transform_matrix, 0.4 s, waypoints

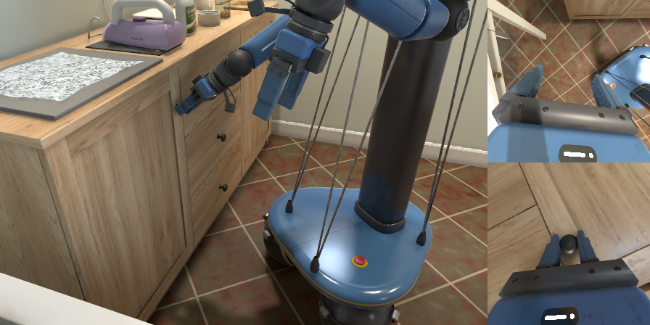R 468 -293 231, 66 -38 -64, 68 67 29, 34. L 457 241 445, 31 -11 -94, -78 -59 -19, 94. Camera 764 772 702, -36 -78 -52, -91 42 0
right matrix: -0.322 0.677 0.662 0.468 0.631 0.674 -0.383 -0.293 -0.706 0.295 -0.644 0.231; gripper: 0.034
left matrix: 0.537 -0.783 0.314 0.457 -0.798 -0.592 -0.113 0.241 0.275 -0.190 -0.943 0.445; gripper: 0.094

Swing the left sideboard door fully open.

right matrix: -0.291 0.709 0.643 0.454 0.644 0.642 -0.416 -0.279 -0.707 0.293 -0.643 0.231; gripper: 0.000
left matrix: 0.537 -0.783 0.315 0.457 -0.798 -0.592 -0.113 0.241 0.275 -0.190 -0.942 0.445
